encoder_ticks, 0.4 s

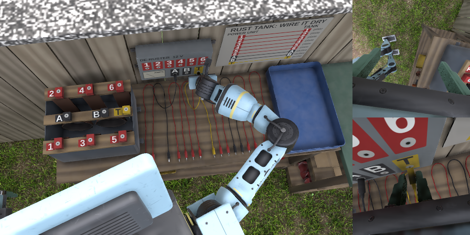R joints 128 73 -117 101 -124 54 -116, 582 -501 950, 58 -23 -78, -37 -93 0, 18. L joints 144 71 -95 127 -67 102 -53, 356 317 1101, 0 -1 -100, 93 -36 0, 110. Torso joints 431. Base. Camera 123 -150 2075, 28 -15 -95, -45 -89 1
3510,2875,719,3196,642,2662,727,18,3689,2857,967,3496,1280,3211,1445,110,431,0,0,2048

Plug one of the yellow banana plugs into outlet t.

3508,2883,719,3214,619,2665,744,18,3689,2857,967,3496,1280,3211,1445,110,431,0,0,2048
